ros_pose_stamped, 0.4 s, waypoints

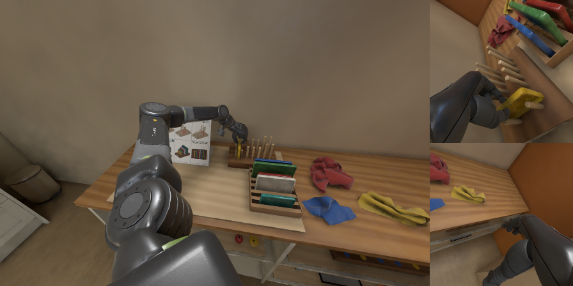R 503 -189 312, 0 0 -100, 100 0 0, 96, tips 15 -12 123, 21 106 124, 4 106 125, -13 107 122, -28 104 102. L 487 570 136, 20 19 -96, -78 63 -4, 4, tips 15 -33 124, 16 -59 126, 7 -45 63, -10 -42 56, -22 -42 51. Base. Head 60 36. Camera 46 77 612, 40 70 -59, 86 -51 -2
right_pose: {position: {x: 0.5027, y: -0.1893, z: 0.3124}, orientation: {x: -0.707, y: -0.707, z: 0.001, w: 0.001}}
right_gripper: {position: 0.0960}
right_thumb: {thumb_x: 0.0149, thumb_y: -0.0120, thumb_z: 0.1231}
right_index: {index_x: 0.0211, index_y: 0.1056, index_z: 0.1242}
right_middle: {middle_x: 0.0039, middle_y: 0.1063, middle_z: 0.1253}
right_ring: {ring_x: -0.0125, ring_y: 0.1067, ring_z: 0.1216}
right_little: {little_x: -0.0281, little_y: 0.1044, little_z: 0.1022}
left_pose: {position: {x: 0.4868, y: 0.5702, z: 0.1365}, orientation: {x: -0.428, y: 0.893, z: 0.044, w: 0.135}}
left_gripper: {position: 0.0037}
left_thumb: {thumb_x: 0.0148, thumb_y: -0.0333, thumb_z: 0.1244}
left_index: {index_x: 0.0156, index_y: -0.0592, index_z: 0.1255}
left_middle: {middle_x: 0.0068, middle_y: -0.0449, middle_z: 0.0626}
left_ring: {ring_x: -0.0104, ring_y: -0.0423, ring_z: 0.0561}
left_little: {little_x: -0.0219, little_y: -0.0420, little_z: 0.0510}
base: {forward: 0.0000, left: 0.0000, turn_left: 0.000}
head: {pan: 1.041, tilt: 0.625}

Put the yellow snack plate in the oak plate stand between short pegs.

right_pose: {position: {x: 0.5027, y: -0.1891, z: 0.3123}, orientation: {x: -0.707, y: -0.707, z: 0.001, w: 0.001}}
left_pose: {position: {x: 0.4864, y: 0.5697, z: 0.1348}, orientation: {x: -0.428, y: 0.893, z: 0.044, w: 0.134}}
left_gripper: {position: 0.0086}
left_thumb: {thumb_x: 0.0157, thumb_y: -0.0302, thumb_z: 0.1244}
left_index: {index_x: 0.0156, index_y: -0.0623, index_z: 0.1255}
left_middle: {middle_x: 0.0068, middle_y: -0.0450, middle_z: 0.0627}
left_ring: {ring_x: -0.0106, ring_y: -0.0425, ring_z: 0.0559}
left_little: {little_x: -0.0211, little_y: -0.0412, little_z: 0.0513}
